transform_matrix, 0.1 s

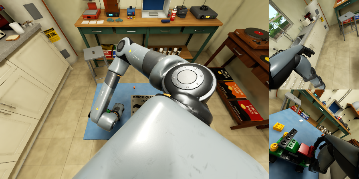R 324 -123 76, -3 -6 -100, 54 -84 3, 14, tips 17 25 108, 26 66 109, 6 45 64, -14 43 56. L 433 471 413, 1 0 -100, -100 0 -1, 96, tips 17 13 122, 29 -106 123, 6 -107 125, -18 -107 121. Base. Head -46 58. Camera 98 -50 719, 37 -39 -85, -72 -69 0
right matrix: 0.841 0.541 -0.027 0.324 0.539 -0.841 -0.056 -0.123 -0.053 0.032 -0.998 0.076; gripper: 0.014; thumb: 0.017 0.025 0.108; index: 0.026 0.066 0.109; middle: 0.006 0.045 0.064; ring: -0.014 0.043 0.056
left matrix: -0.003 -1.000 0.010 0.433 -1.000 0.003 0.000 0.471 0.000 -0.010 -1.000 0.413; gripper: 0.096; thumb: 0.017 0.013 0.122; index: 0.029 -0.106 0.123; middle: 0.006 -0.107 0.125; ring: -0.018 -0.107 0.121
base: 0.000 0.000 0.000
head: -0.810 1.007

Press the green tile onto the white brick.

right matrix: 0.841 0.540 -0.028 0.324 0.538 -0.841 -0.057 -0.124 -0.054 0.032 -0.998 0.075; gripper: 0.000; thumb: 0.020 0.035 0.104; index: 0.025 0.055 0.104; ring: -0.013 0.043 0.056
